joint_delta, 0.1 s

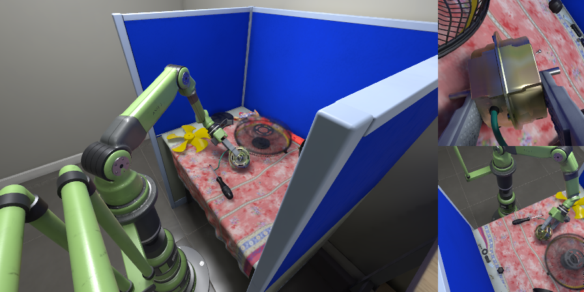R joints -32 69 85 137 -76 117, 459 62 63, 29 -78 -56, -37 -63 68, 56. Camera 47 -410 645, 42 63 -65, 83 -56 0

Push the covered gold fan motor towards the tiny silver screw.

R501501498502504494518
